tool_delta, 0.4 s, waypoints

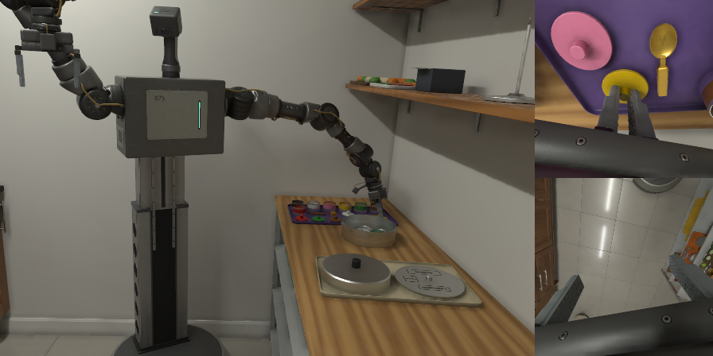R -536 57 1095, 0 100 0, 88 0 48, 110. L 533 594 1805, 32 94 -13, 37 0 93, 12. Base. Camera 624, 1 24 97, 100 -5 0

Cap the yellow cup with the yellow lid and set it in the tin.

R500500500 L528514435500500500488 B500500500
